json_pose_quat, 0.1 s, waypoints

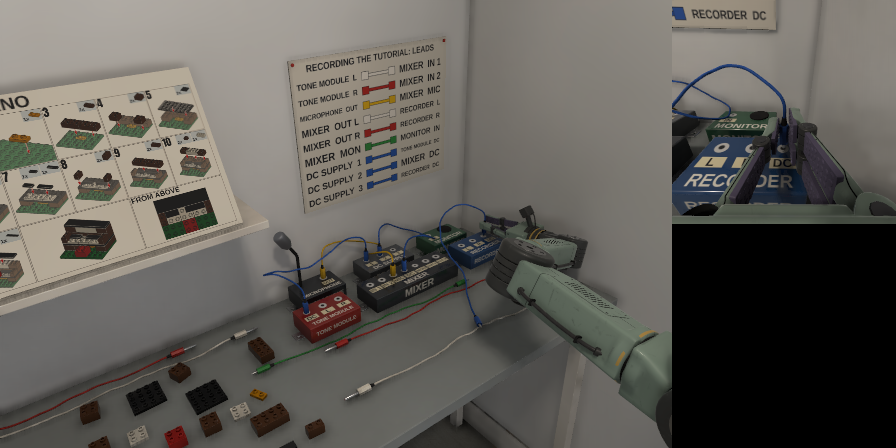R 833 -532 82, 97 -21 -9, -21 -98 2, 11. Base. Camera 226 595 706, 66 -61 -43, -70 -71 -8
{"arm": {"position": [0.833, -0.532, 0.082], "rotation": [0.076, 0.733, -0.071, 0.672], "gripper": 0.011}, "base": [0.000, 0.000, 0.000]}

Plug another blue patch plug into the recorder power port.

{"arm": {"position": [0.833, -0.531, 0.080], "rotation": [0.073, 0.735, -0.073, 0.670], "gripper": 0.007}}
